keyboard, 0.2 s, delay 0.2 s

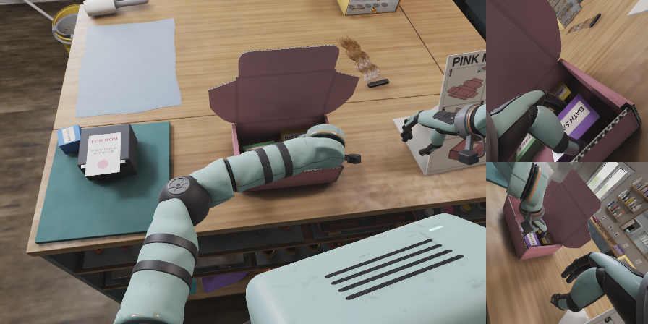R 373 572 412, 0 100 0, -54 0 84, 30, tips 13 18 104, 18 61 105, 4 60 105. L 167 715 459, 1 100 -7, 14 -7 -99, 57, tips 14 -3 105, 18 -73 105, 4 -71 105. Base. Camera 1606, 1 84 54, 100 -1 0

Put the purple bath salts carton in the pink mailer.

L> r2 z3 thumb -1 0 0 middle 0 -1 -1
